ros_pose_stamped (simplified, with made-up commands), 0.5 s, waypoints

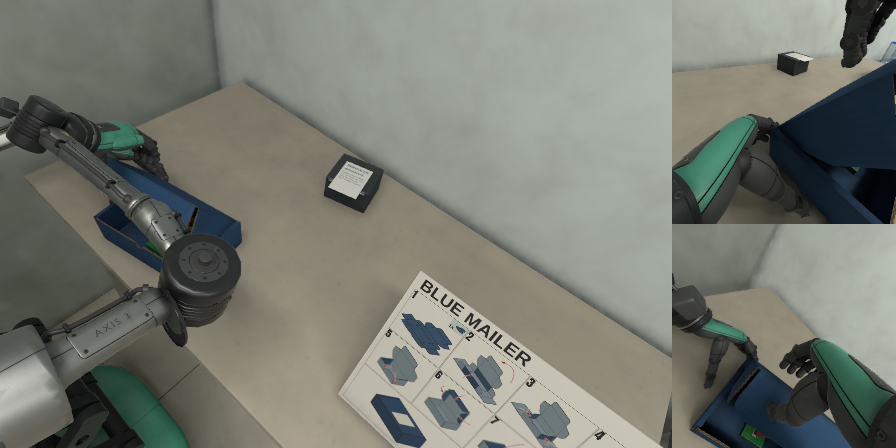R 424 148 196, 9 3 -100, 95 29 10, 52, tips 15 13 125, 21 80 125, 4 80 125, -13 81 122, -28 83 109. L 455 220 52, -15 -66 -74, -97 25 -3, 96, tips 15 13 123, 21 -106 124, 4 -106 125, -13 -106 122, -28 -103 103. Base. Camera 209 -495 775, 54 35 -76, 66 -74 13
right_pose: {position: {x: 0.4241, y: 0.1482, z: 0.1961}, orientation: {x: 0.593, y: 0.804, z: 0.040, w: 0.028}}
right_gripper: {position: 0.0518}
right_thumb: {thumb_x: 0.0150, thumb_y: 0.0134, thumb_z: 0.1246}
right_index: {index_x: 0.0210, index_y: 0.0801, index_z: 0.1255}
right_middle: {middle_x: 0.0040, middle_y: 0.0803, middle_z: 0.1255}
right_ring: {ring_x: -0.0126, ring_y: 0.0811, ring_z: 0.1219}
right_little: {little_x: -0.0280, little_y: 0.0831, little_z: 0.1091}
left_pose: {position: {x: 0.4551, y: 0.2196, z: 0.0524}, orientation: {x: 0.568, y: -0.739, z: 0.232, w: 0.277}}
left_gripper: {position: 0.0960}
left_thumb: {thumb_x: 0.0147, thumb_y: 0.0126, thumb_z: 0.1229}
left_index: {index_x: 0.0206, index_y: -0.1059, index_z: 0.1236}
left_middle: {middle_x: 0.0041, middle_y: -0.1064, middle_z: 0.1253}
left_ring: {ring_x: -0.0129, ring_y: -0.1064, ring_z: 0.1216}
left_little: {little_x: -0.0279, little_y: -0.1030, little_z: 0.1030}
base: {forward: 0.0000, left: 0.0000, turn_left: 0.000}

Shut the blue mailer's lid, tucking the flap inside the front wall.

right_pose: {position: {x: 0.4219, y: 0.1486, z: 0.1837}, orientation: {x: 0.592, y: 0.802, z: 0.061, w: 0.046}}
right_gripper: {position: 0.0349}
right_thumb: {thumb_x: 0.0162, thumb_y: 0.0203, thumb_z: 0.1238}
right_middle: {middle_x: 0.0040, middle_y: 0.0802, middle_z: 0.1258}
right_ring: {ring_x: -0.0126, ring_y: 0.0815, ring_z: 0.1218}
right_little: {little_x: -0.0280, little_y: 0.0829, little_z: 0.1092}
left_pose: {position: {x: 0.4551, y: 0.2195, z: 0.0519}, orientation: {x: 0.568, y: -0.740, z: 0.232, w: 0.277}}
left_thumb: {thumb_x: 0.0148, thumb_y: 0.0126, thumb_z: 0.1231}
left_index: {index_x: 0.0218, index_y: -0.0956, index_z: 0.1266}
left_middle: {middle_x: 0.0041, middle_y: -0.1065, middle_z: 0.1252}
left_ring: {ring_x: -0.0129, ring_y: -0.1066, ring_z: 0.1216}
left_little: {little_x: -0.0282, little_y: -0.1048, little_z: 0.1026}
base: {forward: 0.0004, left: -0.0001, turn_left: 0.000}
